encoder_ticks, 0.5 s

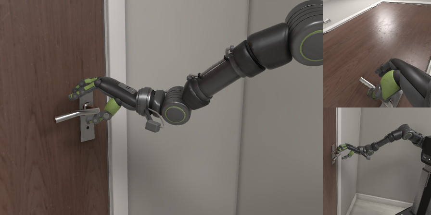R joints 119 -9 -29 76 7 44 24, 741 -270 1045, 82 -15 -54, 54 -10 84, 47, tips 16 18 113, 25 81 114, 6 82 114, -11 83 111, -28 83 97. Torso joints 746. Camera 564 494 1222, 0 -97 -23, -100 0 1
3403,1941,1722,2908,2128,2552,2318,47,16,18,113,25,81,114,6,82,114,-11,83,111,-28,83,97,746

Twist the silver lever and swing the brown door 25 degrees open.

3355,1965,1719,2836,2143,2531,2304,37,16,23,113,25,75,114,6,77,115,-11,78,111,-28,79,98,746
